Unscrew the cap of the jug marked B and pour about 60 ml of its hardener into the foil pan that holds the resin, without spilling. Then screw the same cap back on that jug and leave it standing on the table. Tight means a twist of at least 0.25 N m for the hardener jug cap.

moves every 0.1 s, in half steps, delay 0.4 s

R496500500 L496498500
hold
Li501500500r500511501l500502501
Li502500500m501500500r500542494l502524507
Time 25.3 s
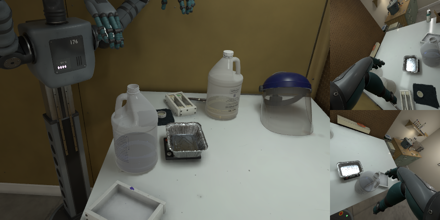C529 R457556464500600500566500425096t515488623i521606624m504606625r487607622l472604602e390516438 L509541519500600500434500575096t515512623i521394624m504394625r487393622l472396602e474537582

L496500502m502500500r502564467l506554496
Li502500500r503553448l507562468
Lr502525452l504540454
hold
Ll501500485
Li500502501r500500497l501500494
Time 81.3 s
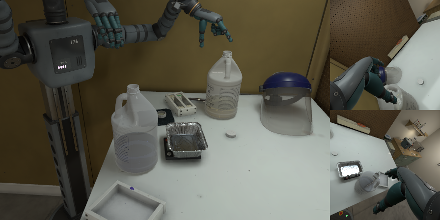C529 R457556464500600500566500425096t515488623i521606624m504606625r487607622l472604602e390515438 L551572515528596493413529540071t515512623i516395624m506457575r490460566l479461560e492575575

L508530499505496507500e507506489
L508530497507496509500e510504485
L509528495507494507500e510502485
L509528493509494507500e510500485
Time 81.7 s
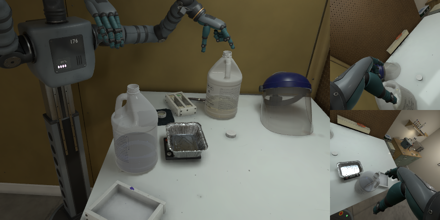C529 R457556464500600500566500425096t515488623i521606624m504606625r487607622l472604602e390515438 L553579515522597497410522537071t515512623i516395624m506457575r490460566l479461560e494577572

L507526493509496507500
L507522493511496505500e513502479
L507522493512496503500e513502477
L507518493512496503500e513498477
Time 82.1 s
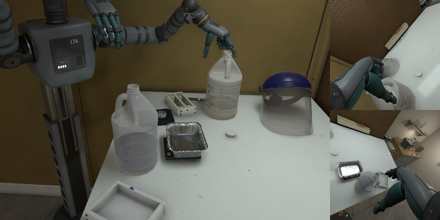C529 R457556464500600500566500425096t515488623i521606624m504606625r487607622l472604602e390515438 L556585515517599502408515535071t515512623i516395624m506457575r490460566l479461560e495578570

L507516493514496504500e513494477
L507510495514496500500e513490477
L506508497514496500500e510490481
L506504499514496500500e510488481
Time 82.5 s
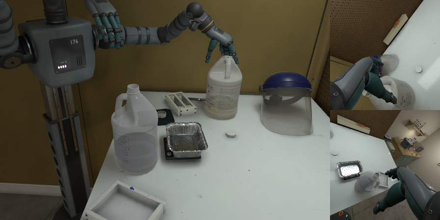C529 R457556464500600500566500425096t515488623i521606624m504606625r487607622l472604602e390515438 L558591513512599513406507533071t515512623i516395624m506457575r490460566l479461560e498577565

L508500501514496498500e510486481
L508496503515494496500e508486485
L507494505515494496500e508484485
L507492505515494496500e508484485
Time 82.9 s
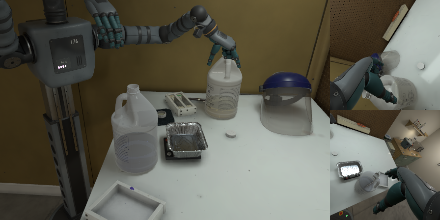C529 R457556464500600500566500425096t515488623i521606624m504606625r487607622l472604602e390515438 L561592512510597524405503530071t515512623i516395624m506457575r490460566l479461560e501575561

L507490507513494495500e508486487
L505488509511494495500e505486489
Re504498498 L505486511511494495500e503484490
L505488511511494495500e501486490
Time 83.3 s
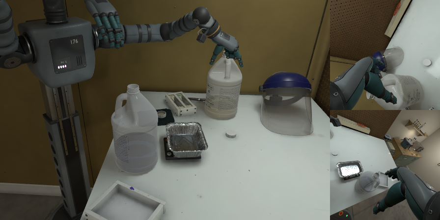C529 R457556464500600500566500425096t515488623i521606624m504606625r487607622l472604602e390515438 L563591514512593535404502526071t515512623i516395624m506457575r490460566l479461560e502571557

L505488511509496495500e503490488
L503488510508496497500e501490494
L501490508506496497500e501488494
L499492506504498497500
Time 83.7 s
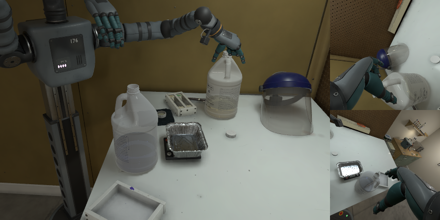C529 R457556464500600500566500425096t515488623i521606624m504606625r487607622l472604602e390515438 L565589516513589544402504522071t515512623i516395624m506457575r490460566l479461560e503567556

L498492504502498498500
hold
L498498502
hold
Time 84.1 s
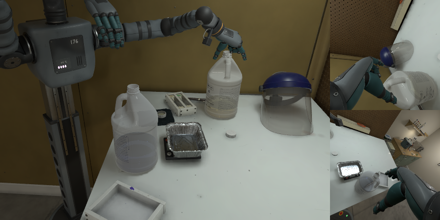C529 R457556464500600500566500425096t515488623i521606624m504606625r487607622l472604602e390515438 L566587518514587548402505520071t515512623i516395624m506457575r490460566l479461560e503566555

L496498502
hold
hold
hold
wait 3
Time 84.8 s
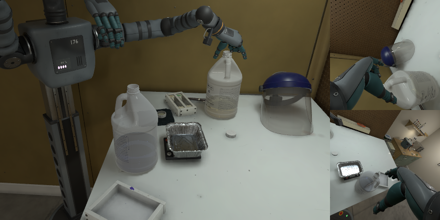C529 R457556464500600500566500425096t515488623i521606624m504606625r487607622l472604602e390515438 L567586518514586549402505519071t515512623i516395624m506457575r490460566l479461560e503565555

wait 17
R509506479513502490500t500502501i500498501m500497500r500497500l500498501 L496498502502498500500t500496501i499504501
R521512458524506481500t500508501i500492501m500492500r500492500l500494503 L498498502504494500500t500492502i499508502
R527518443527506477500t500511501i500489501m500488500r500488500l500492504 L498498500506494501500t500491502i500510502
R532522437527506475500t500512501i500488500m500488500r500488500 L498498500506494501500t500484503i500517503m500500497r500500498l500500498
R534528436525504473500t500506501i500498500m500499500r500495500l501496502 L498500504506494503500t500496500i500505500m501500500r499500500l501500500
R534534432522502470500t500520501i500491501m500496500r500496500l501496502 L497500506504494502500t500496499i500502499r500500501l500500501
R535540428518502468500t500501500i500499500m500499500e470562448 L498498504504494500500t500496499m500500501r500500501l500500501
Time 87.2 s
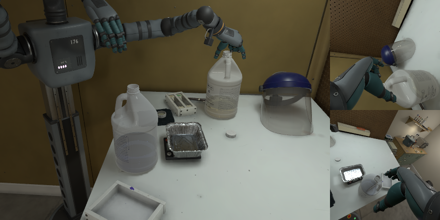C529 R461558458509599512564503423093t515493624i521600626m504601625r488601622l472601604e388519432 L567586519512585551401504516064t515507624i515400625m506457575r490460566l479461560e503565554

R535544424518502468500t500514500i500490500m500494500e469566454 L496498503506492501500t500492499i500504499
R536548422516500466500t500492499i500502499m500498500e473574458 L496498503506492501500t500491500i500505500
R538554420514500465500t500507499i500497500m500497500 L498498502504494500500t500496499i500508500
R535556426512498465500t500492499i500504500m500501500 L498498502504494500500t500497500i500507501
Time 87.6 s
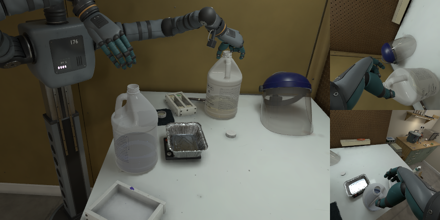C529 R471565443530591529563504422069t515508626i521590626m504594625r488592622l473595607e382531418 L567586519508584554401502512051t515499625i515409626m507457574r490460566l479461560e504565551

R535558430512498465500m500501500 L498500504506494501500t500497500i500506500
R532560433515498463500m500501500 Lt500496500i500505500
R530560439515496463500 L496498502i500504500
R527560447514498465500 Lt500497500
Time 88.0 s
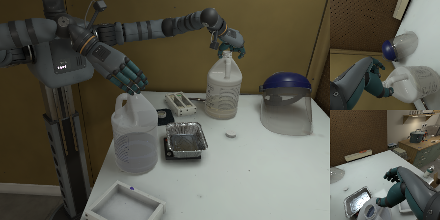C529 R482577424554574541564496423063t515510625i521588626m504590625r488591622l473593608e374551408 L567586520504581558400501506039t515490624i515416625m506456574r490460566l479461560e505564548

R526560455516500468500t500499500 Lt500496500i500506500
R522560464518500468500 Lt501486498i502515497m500500497r500500498l500500498
R520558472520500468500 Lt500498500i500502500m500500501r499500500l501500500
R517556480522502468500 Lt500502500i500495500m500500501r500500501
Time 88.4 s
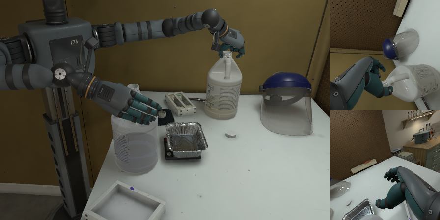C529 R489588412568555549564489424072t515504624i521590626m504591625r488591622l473593608e373564405 L567586520503580560400500505032t515486624i515421625m506456574r490460566l479461560e505564547

R513550490524504471500 Ll500500501
R510548499524504471500
R507546505525506473500
R505544511525508475500
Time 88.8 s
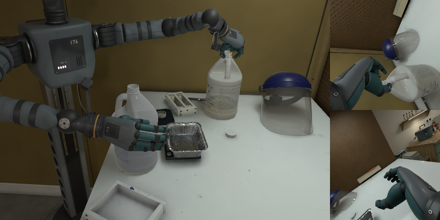C529 R495602405579527556561484422073t515503624i521590626m504591625r488591622l473593608e378581407 L567586520503580560400500505024t515481624i516427625m506457574r490460566l479461559e505564547

R504540517525510475500
R501538522527510475500
R501536526527510477500
R498534530527512479500
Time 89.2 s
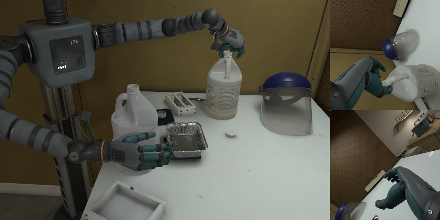C529 R497611405583503556555487418073t515503624i521590626m504591625r488591622l473593608e382592410 L567586520503580560400500505029t515484624i515422625m506457574r490460566l478461560e505564547

R498528530527512479500
R498516520516508488500
R497504508504502497500
hold
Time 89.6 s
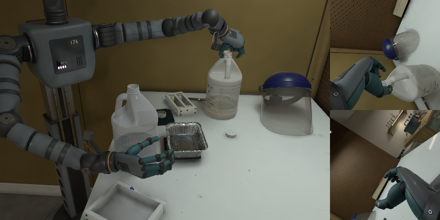C529 R499620410585474545546496411073t515503624i521590626m504591625r488591622l473593608e388609421 L567586520503580560400500505030t515484624i515422625m506457574r490460566l478461560e505564547

R496498500
L496504503
L498524516
L499546528
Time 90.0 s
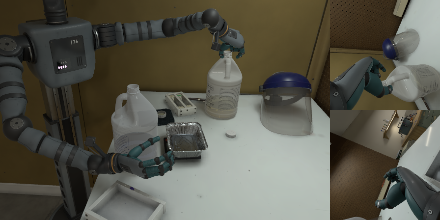C529 R499622412585466540543500410073t515503624i521590626m504591625r488591622l473593608e390612424 L567586520503580560400500505030t515484624i515422625m506457574r490460566l478461560e505564547

L496546530
L497536528
L495526522
L496518516
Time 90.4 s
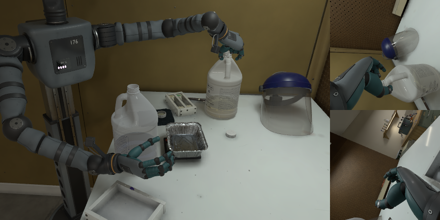C529 R499622412585466540543500410073t515503624i521590626m504591625r488591622l473593608e390612424 L567590522503580560400500505030t515484624i515422625m506457574r490460566l478461560e505565549

L497508508
L496502502
hold
Lt500496500i500502500
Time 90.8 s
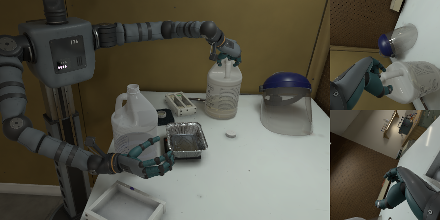C529 R499621412585466540543500410073t515503624i521590626m504591625r488591622l473593608e390612424 L567598528503580560400500505030t515484624i515422625m506457574r490460566l478461560e503568555

Lt500494500i500505500
hold
Lt500496500i500504500
Lt500497500i500504500
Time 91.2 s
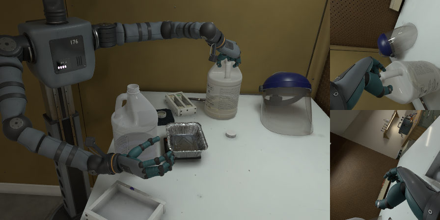C529 R499621412585466540543500410073t515503624i521590626m504591625r488591622l473593608e390612424 L567599528503580560400500505029t515483624i515422625m506457574r490460566l478461560e503569556

Lt500497500i500504500
Lt500497500
Lt500497500i500504500
Lt500497500
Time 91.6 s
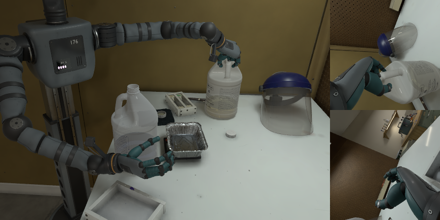C529 R499621412585466540543500410073t515503624i521590626m504591625r488591622l473593608e390612424 L567599528503580560400500505020t515478624i516427625m506457574r490460566l478461560e503569556

Lt499496500i499504500
Li499504500
Lt500496500i500504500
Lt500496500i500505500
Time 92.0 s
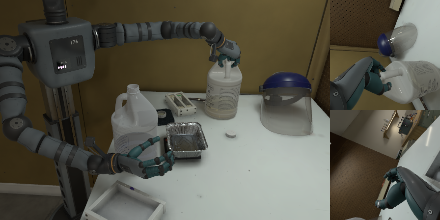C529 R499621412585466540543500410073t515503624i521590626m504591625r488591622l473593608e390612424 L567599528503580560400500505016t515475624i516431625m506457574r490460566l478461560e503569556

Li500505500
Lt500496500i500505500
Lt500496500i501505500
Lt500496500i501505500
